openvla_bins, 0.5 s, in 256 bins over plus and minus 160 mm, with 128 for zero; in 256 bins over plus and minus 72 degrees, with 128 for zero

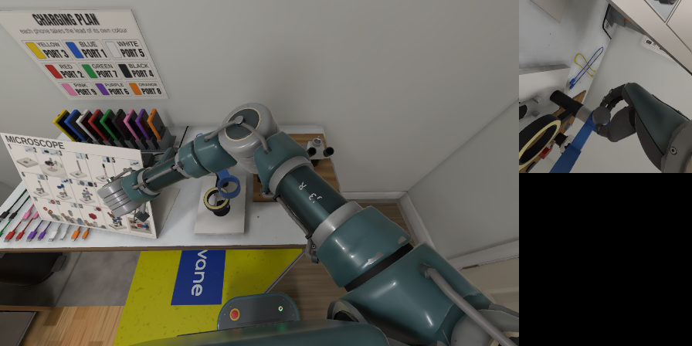R -180 -24 601, 87 -11 49, -44 -62 64, 29, tips 15 23 124, 24 69 125, 7 67 125, -10 43 56, -22 42 50. Base. Head -6 55. Camera 640, 0 -58 -81

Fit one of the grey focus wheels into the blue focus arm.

134 125 130 130 133 129 38 128 131 127 128 127 128 128 127 128 128 128 128 128 128 128 128 128 128 128 128
